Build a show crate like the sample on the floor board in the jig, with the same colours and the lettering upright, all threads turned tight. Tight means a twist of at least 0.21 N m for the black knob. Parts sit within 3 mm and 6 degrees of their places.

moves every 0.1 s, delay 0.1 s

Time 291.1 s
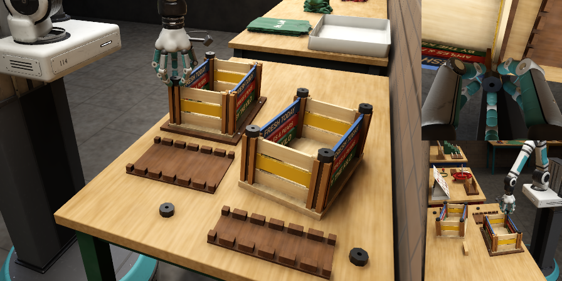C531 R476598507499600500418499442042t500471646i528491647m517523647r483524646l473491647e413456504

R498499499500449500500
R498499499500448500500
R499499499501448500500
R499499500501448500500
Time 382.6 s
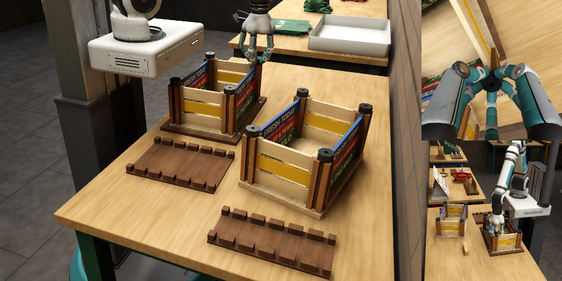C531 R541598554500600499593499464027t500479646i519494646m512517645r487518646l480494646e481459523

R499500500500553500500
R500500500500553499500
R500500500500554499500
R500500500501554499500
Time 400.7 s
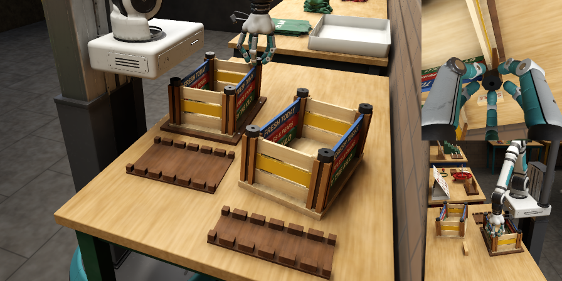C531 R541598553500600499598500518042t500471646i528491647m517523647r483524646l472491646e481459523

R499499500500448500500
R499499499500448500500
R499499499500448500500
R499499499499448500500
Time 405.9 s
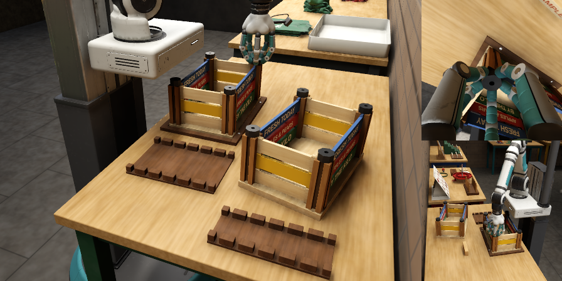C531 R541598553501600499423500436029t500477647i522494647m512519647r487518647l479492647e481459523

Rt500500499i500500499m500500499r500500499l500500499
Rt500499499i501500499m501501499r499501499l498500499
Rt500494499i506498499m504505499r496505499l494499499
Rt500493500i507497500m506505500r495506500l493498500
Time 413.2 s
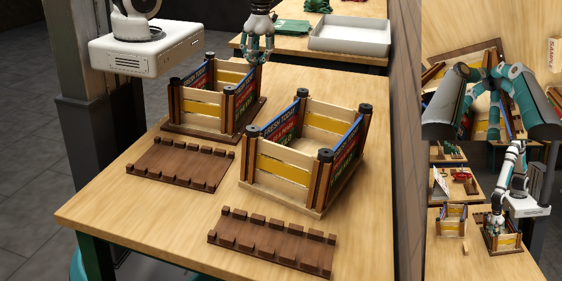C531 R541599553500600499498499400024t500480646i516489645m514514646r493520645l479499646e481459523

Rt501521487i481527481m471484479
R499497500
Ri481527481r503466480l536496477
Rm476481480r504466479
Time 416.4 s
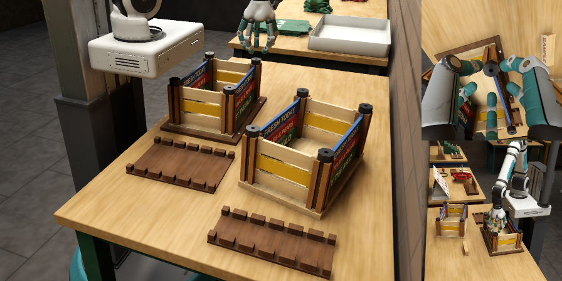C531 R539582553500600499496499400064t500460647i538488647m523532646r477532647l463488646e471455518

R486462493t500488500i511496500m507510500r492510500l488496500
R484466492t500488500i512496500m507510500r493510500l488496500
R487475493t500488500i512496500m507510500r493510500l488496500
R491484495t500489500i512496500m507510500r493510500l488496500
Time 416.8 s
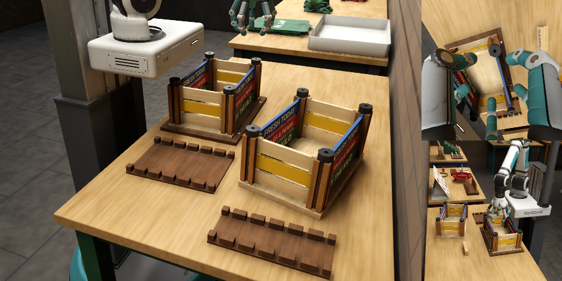C531 R534569550501600500496500400092t500446647i551483647m531543646r469543647l449484647e457453511

R496492498t500489500i512496500m507510500r493510500l488496500
Rt500489500i512496500m507510500r493510500l488496500
Rt500488500i512496500m507510500r493510500l489496500
Rt500488500i511496500m507510500r493510500l489496500
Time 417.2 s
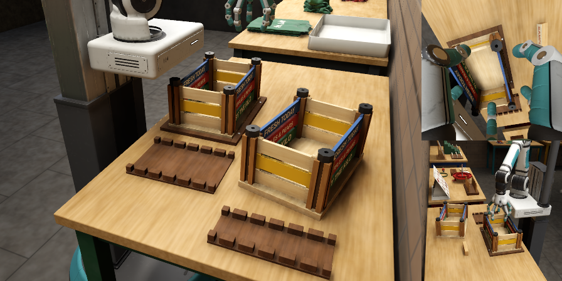C531 R533568550500600499496499400120t500432647i565479647m540555647r461555647l435479647e456453510

Rt500488500i511496500m507510500r493510500l489496500
Rt500489500i511497500m507510500r493510500l488496500
Rt500489500i511497500m507510500r493510500l488496500
Rt500491500i511497500m507509500r493509500l489497500
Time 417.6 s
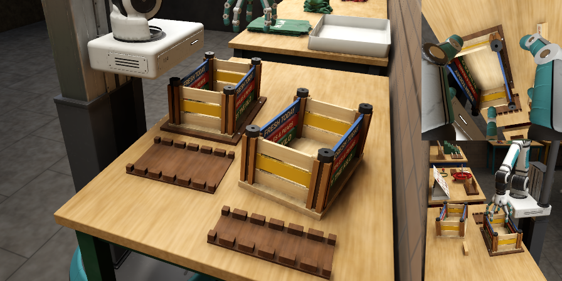C531 R533568550500600499496499400145t500419647i576475647m547565647r453566647l423475647e456453510

Rt500494501i509497500m506507500r494507500l491497500
Rt500495500
Rt500496499i502499500r499502500
hold
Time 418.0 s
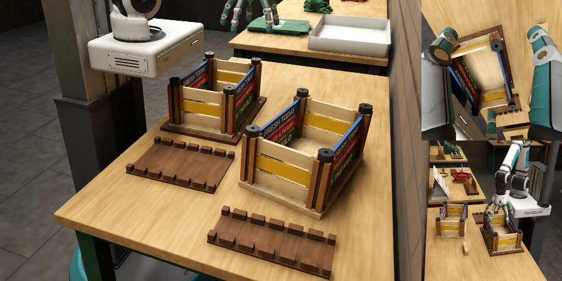C531 R533568550500600499496499400158t500411647i586472647m553573647r447573647l414472647e456453510

hold
hold
hold
hold
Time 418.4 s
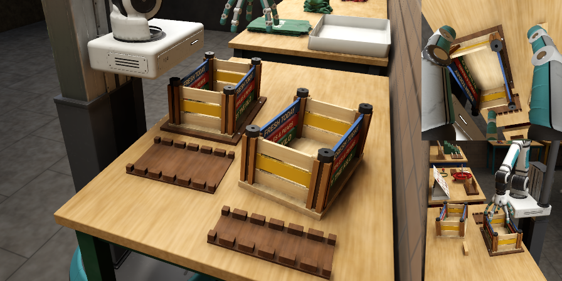C531 R533568550500600499496499400158t500410646i586472647m553573647r447573647l414472647e456453510

hold
hold
hold
hold
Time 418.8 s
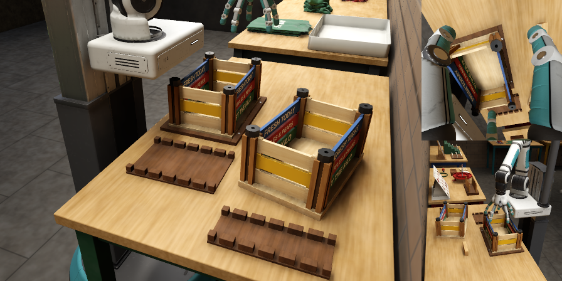C531 R533568550500600499496499400158t500410646i586472647m553573647r447573647l414472647e456453510

done
